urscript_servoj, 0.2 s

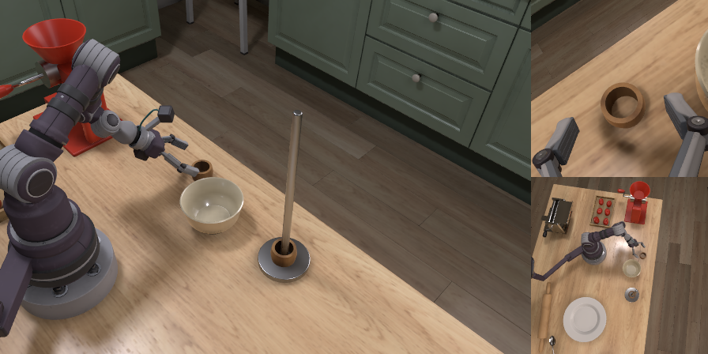R joints -56 57 36 120 70 -22 -121, 188 251 60, 70 27 -66, 36 -93 0, 74. Camera 325 -503 747, 2 72 -70, 100 0 3
servoj([-0.9853, 1.0015, 0.6294, 2.1014, 1.2291, -0.3792, -2.1173])
rq_move(50)

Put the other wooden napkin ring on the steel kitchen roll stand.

servoj([-0.9701, 1.1146, 0.5637, 1.9836, 1.1675, -0.4616, -2.1886])
